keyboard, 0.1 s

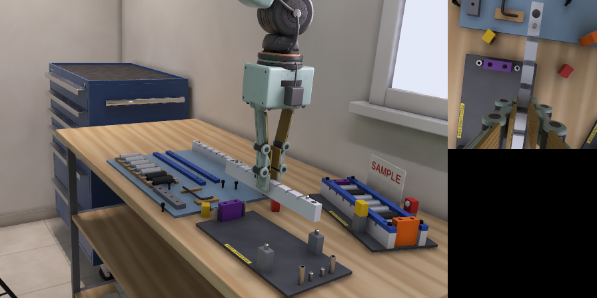R 113 315 892, 0 100 1, 83 0 55, 15. Base. Camera 429, 2 27 96, 100 -6 0

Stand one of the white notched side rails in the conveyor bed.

> d7 f4 s19 x8
